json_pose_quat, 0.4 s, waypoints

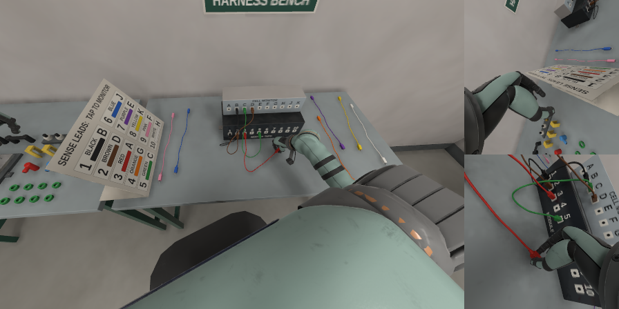R 355 -423 23, 6 -20 -98, 97 25 0, 3, tips 13 28 105, 13 49 106, 5 37 63. L 500 325 352, 17 18 -97, -72 70 0, 15, tips 13 -20 104, 13 -59 105, 5 -36 62. Base. Head -26 55. Camera 71 -32 627, 49 -25 -83, -44 -90 1
{"right": {"position": [0.355, -0.423, 0.023], "rotation": [0.082, 0.608, 0.787, -0.061], "gripper": 0.003, "thumb": [0.013, 0.028, 0.105], "index": [0.013, 0.049, 0.106], "middle": [0.005, 0.037, 0.063]}, "left": {"position": [0.500, 0.325, 0.352], "rotation": [0.115, -0.386, 0.914, 0.049], "gripper": 0.015, "thumb": [0.013, -0.020, 0.104], "index": [0.013, -0.059, 0.105], "middle": [0.005, -0.036, 0.062]}, "base": [0.000, 0.000, 0.000], "head": [-0.458, 0.960]}

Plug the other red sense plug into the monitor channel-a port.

{"right": {"position": [0.355, -0.423, 0.047], "gripper": 0.000, "thumb": [0.014, 0.033, 0.103], "index": [0.014, 0.045, 0.105], "middle": [0.005, 0.037, 0.059]}, "left": {"rotation": [0.116, -0.386, 0.914, 0.050], "thumb": [0.013, -0.019, 0.105], "index": [0.013, -0.058, 0.105], "middle": [0.005, -0.037, 0.062]}}
